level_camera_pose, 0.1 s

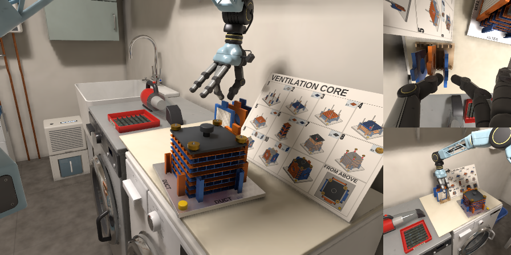R 133 210 900, -6 100 -4, -87 -7 -49, 17, tips 0 -21 176, 30 119 162, 0 19 178, -30 125 157. Base. Camera 402, 1 36 93, 100 -3 0
R533553475494600496413493451017t500500500i500500500m500500500r500500500 B500500500

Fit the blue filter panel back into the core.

R533553475494600497413493451017i500506494
